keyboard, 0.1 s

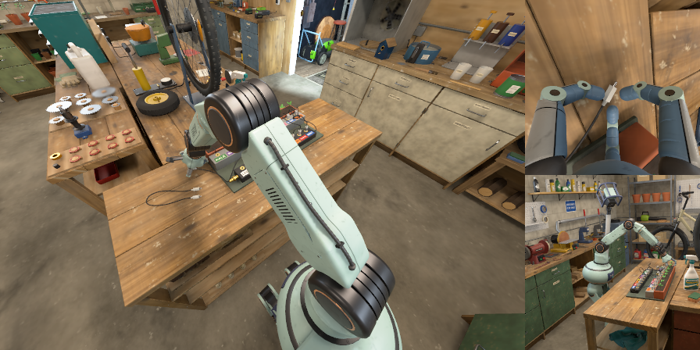R -328 610 539, -42 86 28, 13 -25 96, 25, tips 0 -21 132, 17 10 133, -18 11 133. Base. Camera 1510, 0 78 62, 100 0 0

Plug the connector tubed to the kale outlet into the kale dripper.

> f4 x2 thumb 0 3 -1 index -2 -1 0 middle 2 -1 0
